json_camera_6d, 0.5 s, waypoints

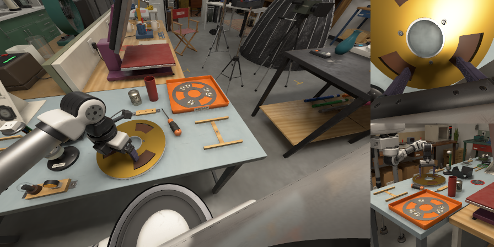R -232 111 455, 0 66 75, 95 23 -20, 104. Base. Camera 454, 0 -65 -76
{"arm": {"position": [-0.232, 0.111, 0.455], "rotation": [0.307, -0.719, 0.624, 0.952, 0.229, -0.204], "gripper": 0.104}, "base": [0.000, 0.000, 0.000]}

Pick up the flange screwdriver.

{"arm": {"position": [-0.165, 0.053, 0.447], "rotation": [0.056, -0.831, 0.553, 0.998, 0.062, -0.008], "gripper": 0.056}, "base": [0.000, 0.000, 0.000]}
